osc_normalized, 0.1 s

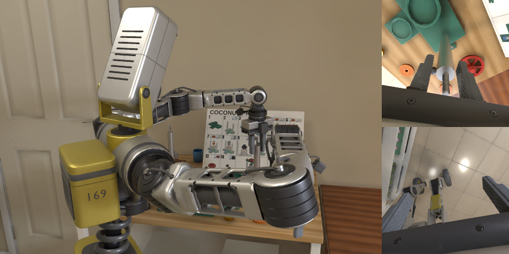R 330 -270 214, 0 0 -100, -7 -100 0, 110. L 592 207 188, 1 0 -100, 100 5 1, 36. Base. Camera -223 -931 720, 41 86 -30, 90 -44 -3

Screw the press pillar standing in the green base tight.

[0.000, 0.000, 0.000, 0.000, 0.000, 0.000, -1.00, 0.000, 0.000, 0.000, 0.000, -0.002, 0.335, 0.34, 0.000, 0.000, 0.000]
